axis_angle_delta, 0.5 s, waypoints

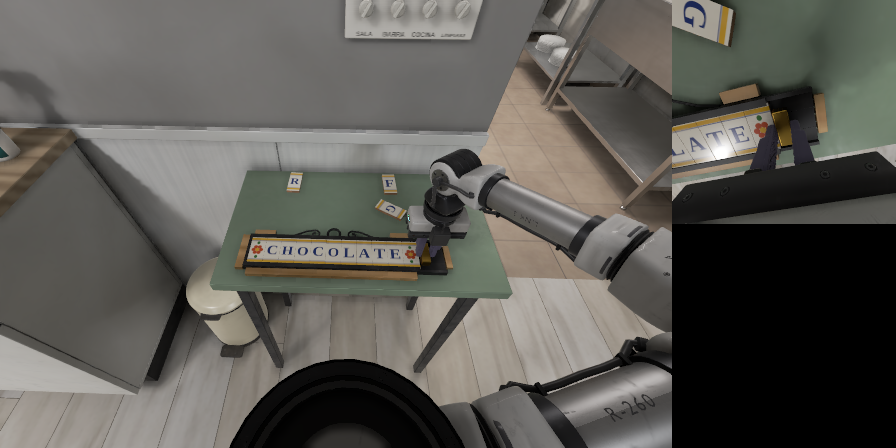R 656 -159 33, 0 -1 -100, 6 -100 1, 19. Camera 247 6 594, 64 5 -77, 8 -100 0

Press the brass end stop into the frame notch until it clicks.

position: 0.0 0.0 -0.9; gripper: 0.9
